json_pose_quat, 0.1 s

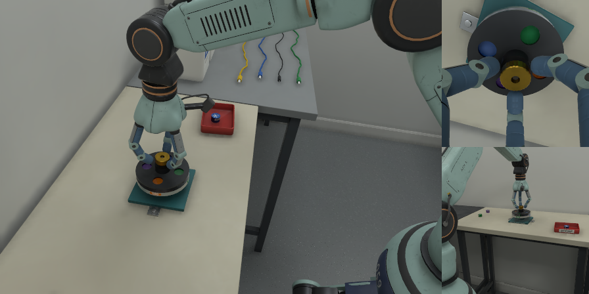R 552 -61 93, 1 0 -100, 6 100 0, 36, tips 0 -26 146, 22 13 146, -23 13 146. Camera 392 411 547, 7 -76 -65, -98 -16 8
{"arm": {"position": [0.552, -0.061, 0.093], "rotation": [0.004, 0.032, 0.999, 0.000], "gripper": 0.036, "thumb": [0.000, -0.026, 0.146], "index": [0.022, 0.013, 0.146], "middle": [-0.023, 0.013, 0.146]}}

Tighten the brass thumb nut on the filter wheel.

{"arm": {"rotation": [0.002, -0.186, 0.983, -0.001], "thumb": [0.000, -0.025, 0.146], "index": [0.023, 0.013, 0.146]}}
